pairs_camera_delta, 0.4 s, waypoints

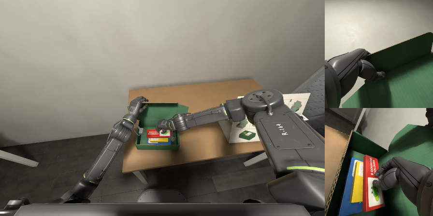R -11 147 671, -8 63 77, -86 -43 26, 9, tips 12 28 104, 17 50 106, 3 50 106, -10 51 102, -23 52 92. L -87 -28 589, 47 -29 84, 0 95 32, 10, tips 13 -28 104, 18 -51 106, 3 -50 105, -11 -51 102, -23 -53 92. Base. Head 0 49. Camera 664, 0 -66 -75

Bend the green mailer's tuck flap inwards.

R: position x=+1 y=+5 z=+6 rotation rx=+0.1 ry=+0.1 rz=+0.1 grip=+11 thumb thumb_x=-1 thumb_y=-10 thumb_z=+2 index index_x=+0 index_y=+0 index_z=+0 ring ring_x=+0 ring_y=+0 ring_z=+0 little little_x=+0 little_y=+0 little_z=+0 | L: position x=+1 y=+2 z=-7 rotation rx=-4.5 ry=+0.0 rz=+0.0 grip=+22 thumb thumb_x=+0 thumb_y=+13 thumb_z=+0 index index_x=+0 index_y=-15 index_z=-1 middle middle_x=+0 middle_y=-13 middle_z=+0 ring ring_x=+1 ring_y=-8 ring_z=+0 little little_x=+0 little_y=-9 little_z=+0
